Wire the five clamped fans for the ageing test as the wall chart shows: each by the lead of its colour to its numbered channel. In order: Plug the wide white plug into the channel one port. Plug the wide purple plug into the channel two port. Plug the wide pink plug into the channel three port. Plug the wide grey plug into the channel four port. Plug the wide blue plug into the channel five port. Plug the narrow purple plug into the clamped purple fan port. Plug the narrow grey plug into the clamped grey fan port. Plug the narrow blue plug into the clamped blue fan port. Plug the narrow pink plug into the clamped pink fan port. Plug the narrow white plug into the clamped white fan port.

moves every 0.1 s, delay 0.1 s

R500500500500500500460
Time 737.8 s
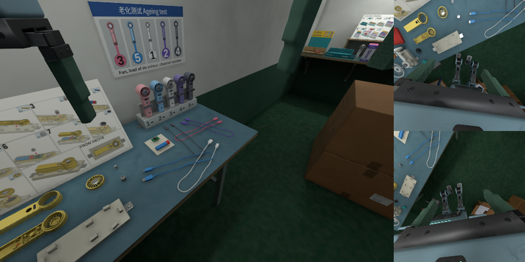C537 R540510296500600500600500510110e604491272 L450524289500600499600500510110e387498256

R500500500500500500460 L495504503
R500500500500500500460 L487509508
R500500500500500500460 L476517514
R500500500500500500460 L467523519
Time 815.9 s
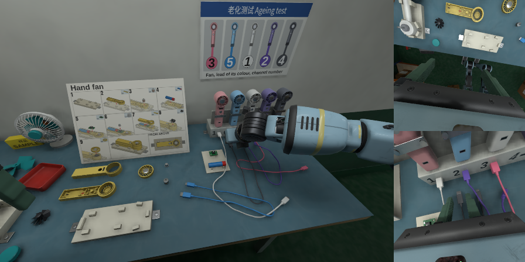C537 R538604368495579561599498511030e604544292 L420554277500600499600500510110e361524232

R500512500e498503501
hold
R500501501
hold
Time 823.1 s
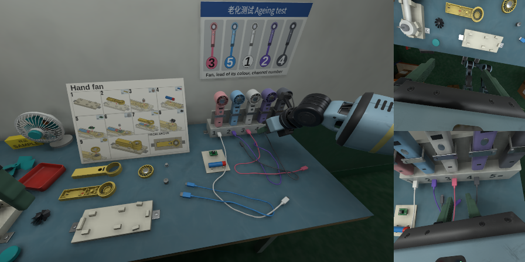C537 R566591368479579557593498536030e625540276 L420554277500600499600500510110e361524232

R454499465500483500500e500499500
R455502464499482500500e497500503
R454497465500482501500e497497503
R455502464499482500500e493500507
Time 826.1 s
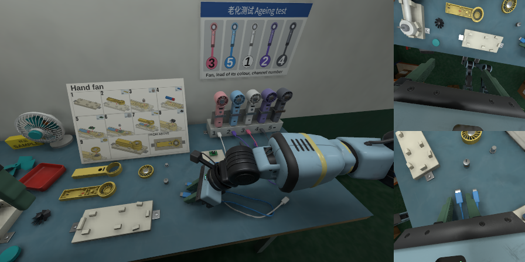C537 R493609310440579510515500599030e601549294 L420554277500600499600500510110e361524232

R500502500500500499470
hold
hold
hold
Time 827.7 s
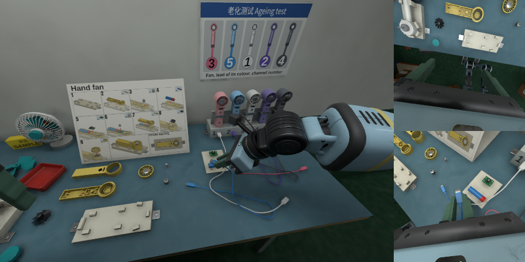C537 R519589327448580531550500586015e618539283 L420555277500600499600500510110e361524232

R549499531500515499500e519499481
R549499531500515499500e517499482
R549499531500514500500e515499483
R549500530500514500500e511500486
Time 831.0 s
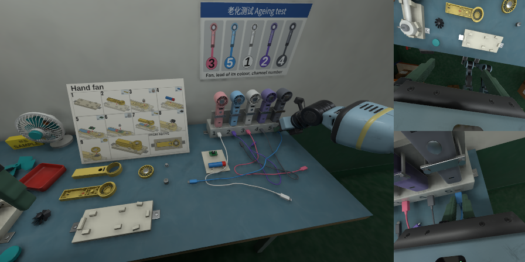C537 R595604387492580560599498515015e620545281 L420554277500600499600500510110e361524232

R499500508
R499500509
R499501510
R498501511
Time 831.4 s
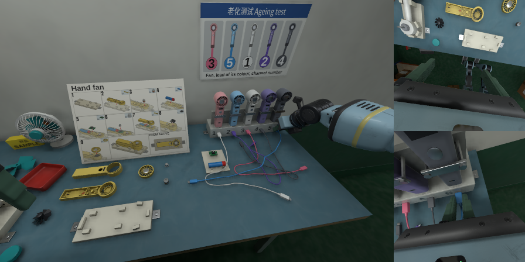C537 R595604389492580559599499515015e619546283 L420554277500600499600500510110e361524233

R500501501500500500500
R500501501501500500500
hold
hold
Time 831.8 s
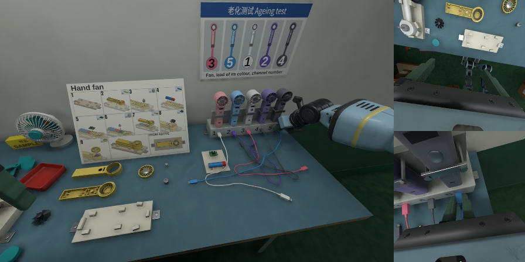C537 R595604389493580559599498515015e619546283 L420554277500600499600500510110e361524232

hold
hold
R500500500
hold
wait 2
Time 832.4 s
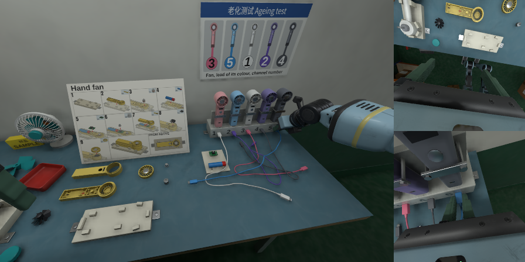C537 R595604389493580559599498515015e619546282 L420554277500600499600500510110e361524232

R500500501500500500510
hold
hold
R500501500
hold
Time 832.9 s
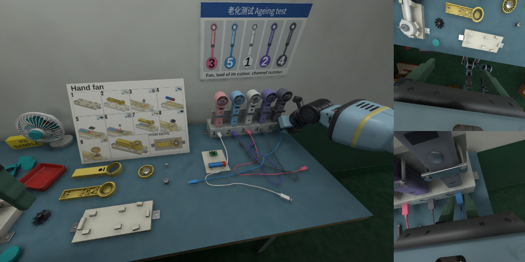C537 R595604389493580559599498515025e619546283 L420554277500600499600500510110e361524232

R500495495500501500500
R501486489501502500500
R497476483501507500500
R490471478500515500500
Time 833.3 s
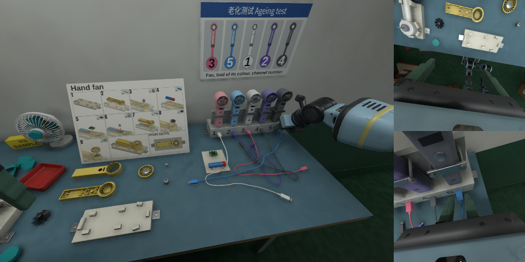C537 R596600386494580560599498512025e621545281 L420554277500600499600500510110e361524232

R481476479500522500500
R474486486500526500500
R470495492500528500500e476492522
R469498494500529500500e469493526
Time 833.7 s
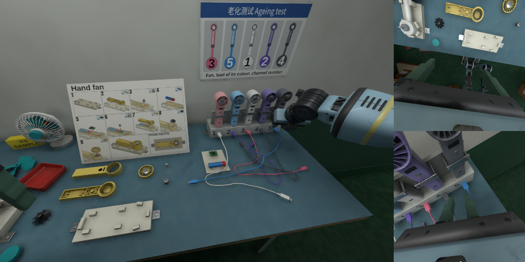C537 R587591379514579560598498479025e622540280 L420554277500600499600500510110e361524232

R470499493500529500500e465495526
R471501493500529500500
R475508494500526500500
R480518494500522500500
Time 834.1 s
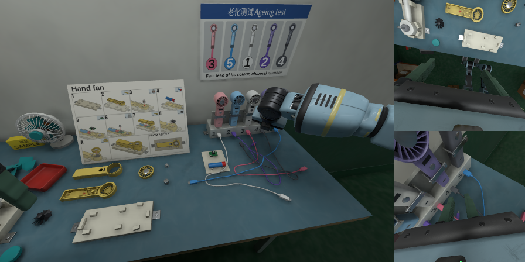C537 R574592376538578549580499440025e607538291 L420555277500600499600500510110e361524232

R488521496500515500500
R495520498500509500500
R499513499500504500500
R499506500500501500500
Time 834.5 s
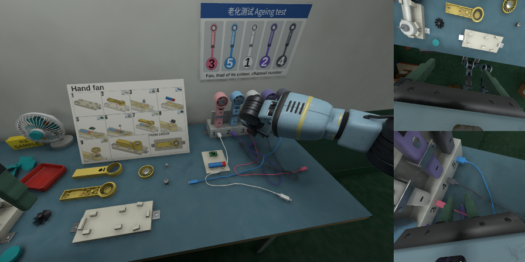C537 R570600374547578541567499425025e597543296 L420555277500600499600500510110e361524232

hold
hold
R501501500500500500495
R504504502
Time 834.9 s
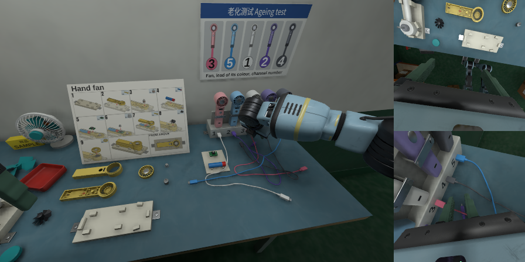C537 R570600375547578541566499425024e596544297 L420555277500600499600500510110e361524232

R506508505500501500500
R507510505
R505512504
R504513503e498502501
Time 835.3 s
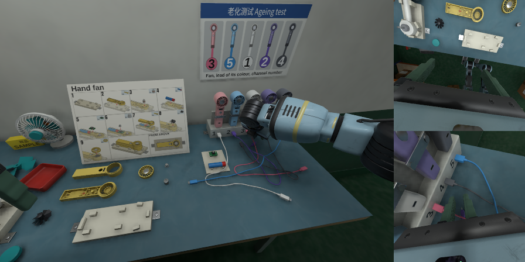C537 R572604376548578540566499425020e596545297 L420555277500600499600500510110e361524232

R501513501e498503501
R497509498
R494508495
R492504493
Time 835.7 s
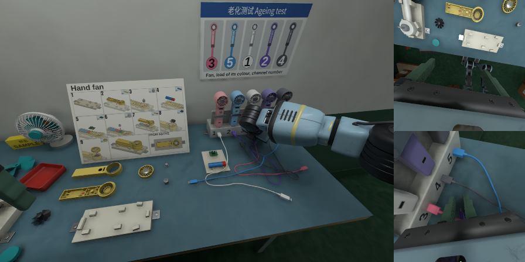C537 R572608376547578540566499425020e595546297 L420554277500600499600500510110e361524232

R490502491
R489501490
R489501491
R490502492
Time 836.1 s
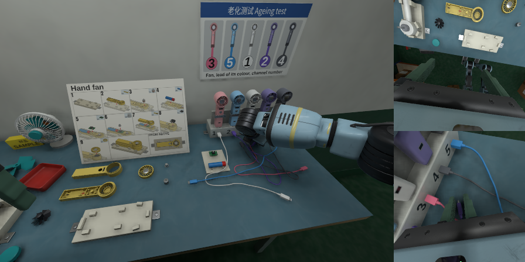C537 R568609372548578540566499425020e595547297 L420554277500600499600500510110e361524232

R491503493
R494503495
hold
hold
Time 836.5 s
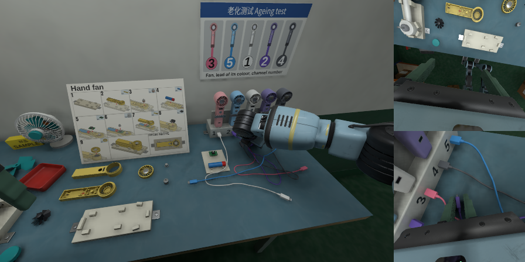C537 R566609371548578541566499425020e595547297 L420555277500600499600500510110e361524232

hold
R496502499499502501500
R494500499499504501500
R494501499499504501500
R496502500500504500500
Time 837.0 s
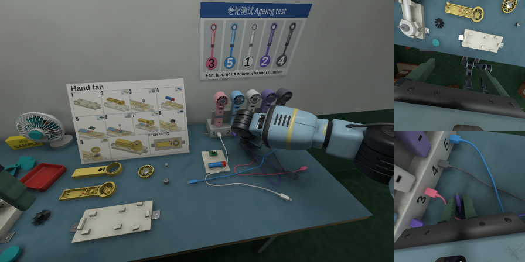C537 R565609370549578539564499423020e593547298 L420554277500600499600500510110e361524232

R497503500500503500500
R498503500
hold
hold
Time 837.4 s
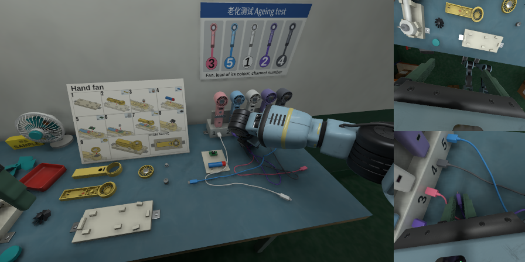C537 R564609370551578537560499420019e591548299 L420554277500600499600500510110e361524232

R496501498499502501500
R493499497499505501500
R490499495500507500500
R490499495500508500500
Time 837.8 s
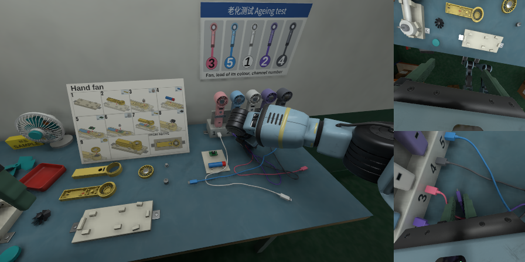C537 R562609369552578534556499417020e589548299 L420554277500600499600500510110e361524232

R492501495500508500500e488499503
R494502496500506500500
R496502498500503500500
hold
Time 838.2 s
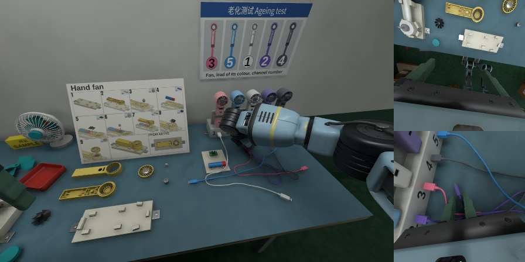C537 R559609367556578529547499412020e584548300 L420554277500600499600500510110e361524232

hold
hold
R501500501499497501503
R504499503499493501500
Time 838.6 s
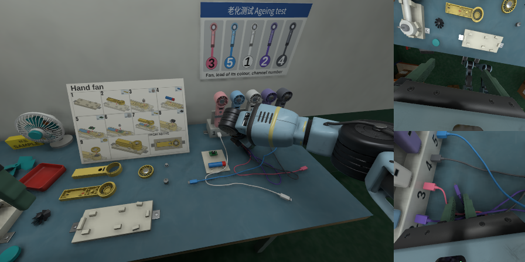C537 R559609367556577529547499412021e584548300 L420554277500600499600500510110e361524232

R508499506500491500500
R509499506500490500500
R509501505500491500500
R508501504500493500500
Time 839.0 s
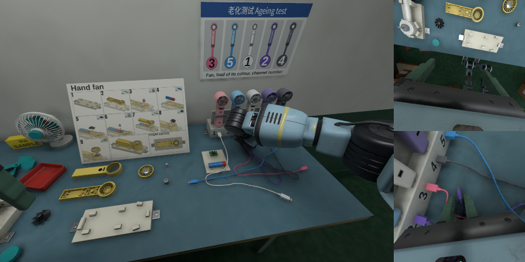C537 R562608369551578536558499419023e589547299 L420554277500600499600500510110e361524232

R505502503500496500500
hold
hold
R501501501501500500477
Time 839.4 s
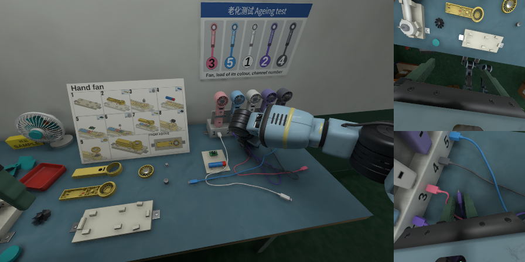C537 R563609370549578538563498422023e592547298 L420554277500600499600500510110e361524232

hold
R501501500
hold
R500499500
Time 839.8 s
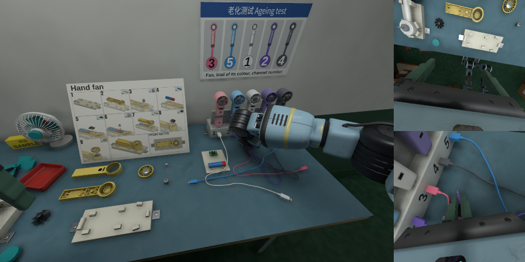C537 R564609370549578539563499422008e592547298 L420554277500600499600500510110e361524232

R500489500499500500500
R500476500498499499500
R499462499497498498500e501479500
R500454499496497496500e499473500
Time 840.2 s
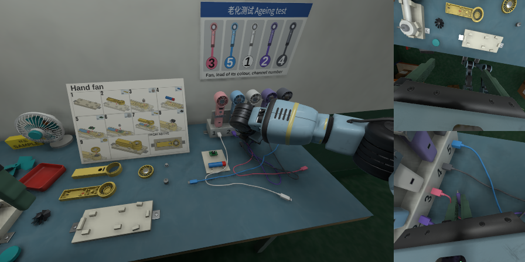C537 R564602370550578538564497423008e592545298 L420554277500600499600500510110e361524232

R502452498492494492500e496474500
R505457497487490488500e491474501
R508470495484488484500e490480501
R510482495484486482500
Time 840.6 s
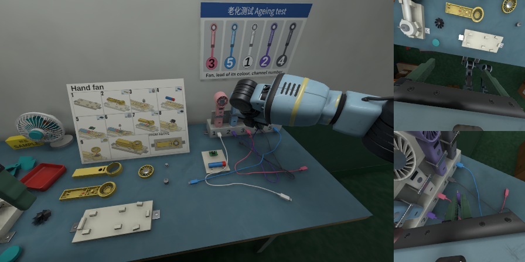C537 R565583369556576533570477432008e591535298 L420555277500600499600500510110e361524232

R510492495484486480500
R510492496485486480500
R510495495486486479500
R510495496488485478500
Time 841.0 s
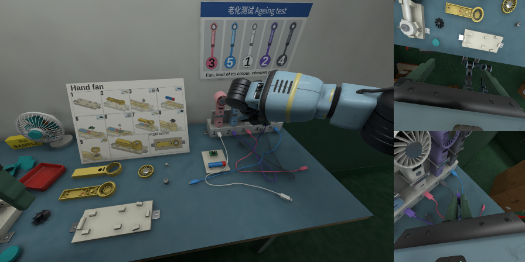C537 R569579367570565529570443457008e587530299 L420554277500600499600500510110e361524232

R510495497489485477500
R510494497490486477500e498493499
R510493498492486477500e497489499
R509494499493486476500
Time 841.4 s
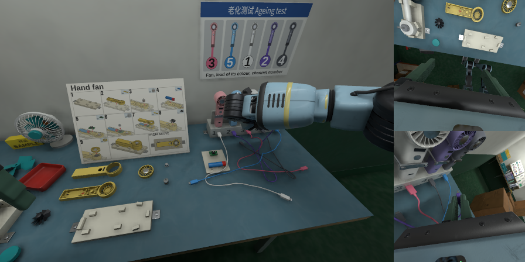C537 R574576366582544537553417482008e586528299 L420554277500600499600500510110e361524232

R508496501494486476500
R506498504495486476500
R504503513497486476500
R501509522498487478500
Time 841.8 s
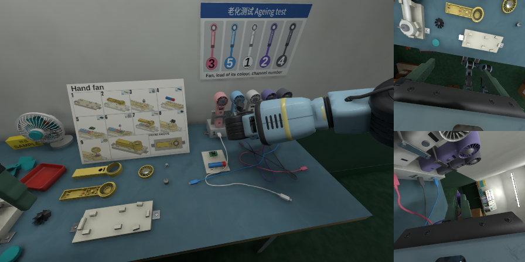C537 R577575367584517552522402497008e585526299 L420555277500600499600500510110e361524232

R497514528499490483500e486521507 Le500500500
R496515531500493489500e489529506
R496513526500496494500e493528504
R497508520e496522502
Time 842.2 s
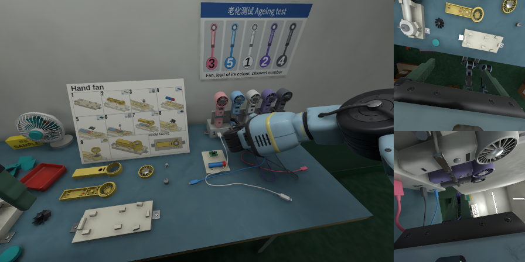C537 R576580379578499562499400500008e579534301 L420555277500600499600500510110e361524232

R498504511500499500500e498512501
R500501503e501504500
hold
hold
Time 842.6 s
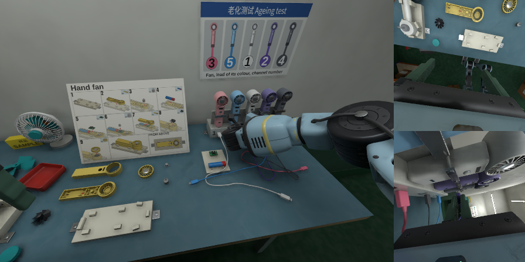C537 R575582383577499563498400500008e578540302 L420554277500600499600500510110e361524232

hold
R503506501e504507499
R506511502500499500500e509514498
R507514502
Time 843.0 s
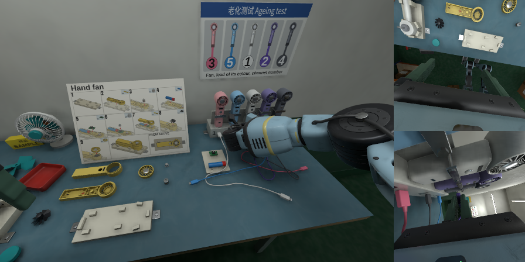C537 R576583383577499564499400500008e579541302 L420554277500600499600500510110e361524232

R507513503500498500500
R504511505
R503507506
R501504505
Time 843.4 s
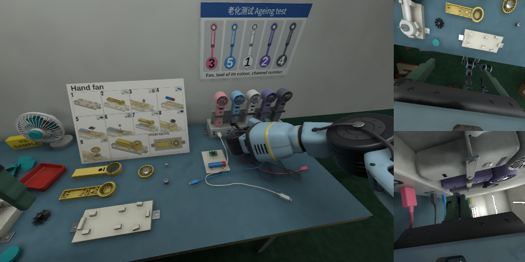C537 R578588385576499565499400500008e581546301 L420555277500600499600500510110e361524232

hold
R500500500
hold
hold
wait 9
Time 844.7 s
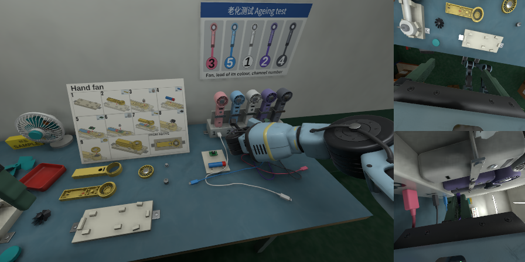C537 R578589385576499565499400500008e580547301 L420554277500600499600500510110e361524232

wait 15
R499501502
R498501504
R498501506
R499500506
R499500506
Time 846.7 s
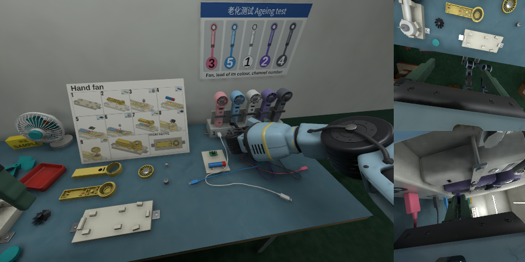C537 R578589387576499565498400500008e579548302 L420554277500600499600500510110e361524232

R499500507
R499500509
R499500510
R499500509e498507500
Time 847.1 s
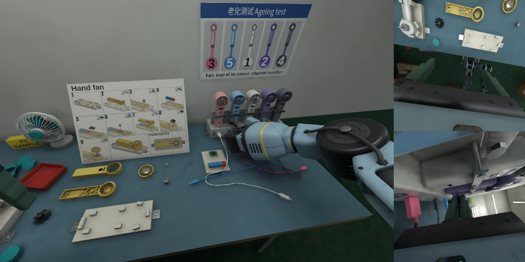C537 R578589389576499565498400501008e577549302 L420554277500600499600500510110e361524232

R499500511e499507499
hold
R500501502500499500500
R500501502500498500500
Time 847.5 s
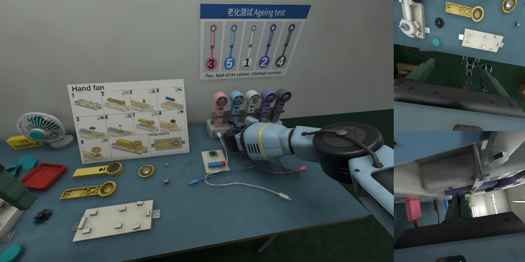C537 R577590389577499563498400501008e576551303 L420555277500600500600500510110e361524233

hold
hold
hold
hold
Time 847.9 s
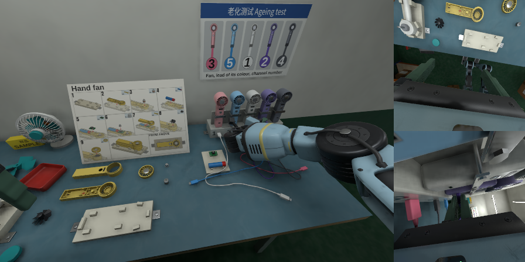C537 R578589389577499564498400500008e577551302 L420555277500600499600500510110e361524232

R500501501500500500500
hold
hold
hold
R500500500500500500500
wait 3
R500500500500500500517
hold
hold
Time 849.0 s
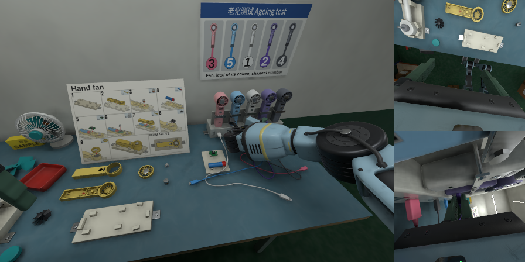C537 R578589388577499564498400500016e578551302 L420555277500600499600500510110e361524232

hold
R499500499
R494499492500498500500
R488494483500498501500
R487482474500499502500
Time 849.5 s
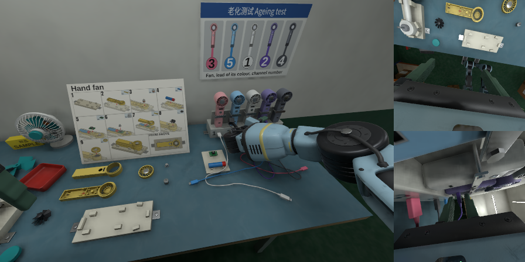C537 R577589387576499565498400500025e579550301 L420555277500600499600500510110e361524232

R488470469500500504500
R490465470499500509500
R491466474499499516500e525471492
R491478482499499523500e522480492
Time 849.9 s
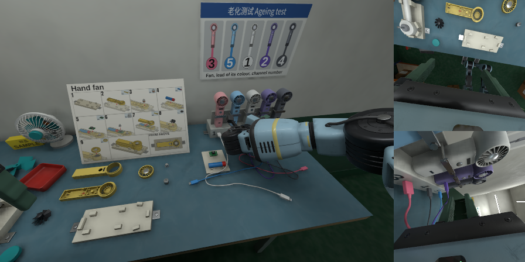C537 R571579375575505566506400501025e587541300 L420555277500600499600500510110e361524232

R489493489498499527500e520490492
R487503495498498529500e518500493
R486507498498498529500e517502493
R486509498497498529500
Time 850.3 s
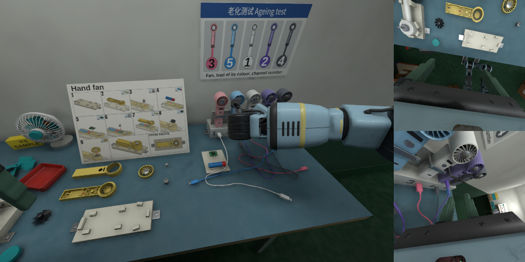C537 R567574369566533567542409504025e596535296 L420555277500600499600500510110e361524232

R485510498497498529500
R485509498497498529500
R485508498497498529500
R485509498497498529500e520507489
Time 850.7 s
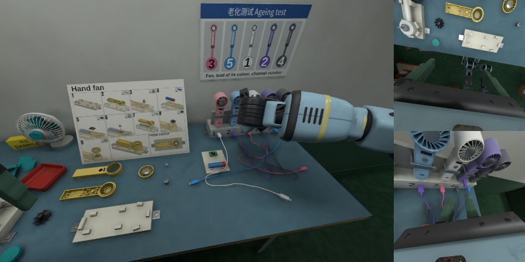C537 R560579369544560567576435509025e603539293 L420555277500600499600500510110e361524232

R484511498496498529500
R484516498496498528500
R486524498496498527500
R491532498497498521500
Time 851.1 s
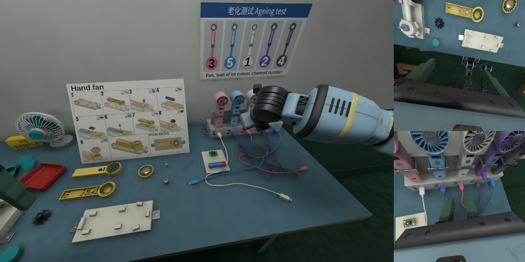C537 R554583368512576563595473513025e611543289 L420555277500600499600500510110e361524232

R496535499498498514500
R498531499499499508500e506513494
R499522500500500504500
R499511500
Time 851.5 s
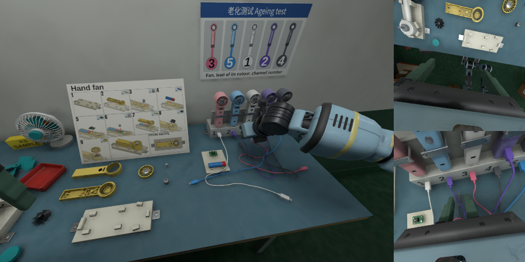C537 R551597367493579561599497516025e615551285 L420555277500600499600500510110e361524232

hold
hold
R494502498500506500475
R488505497500512501500
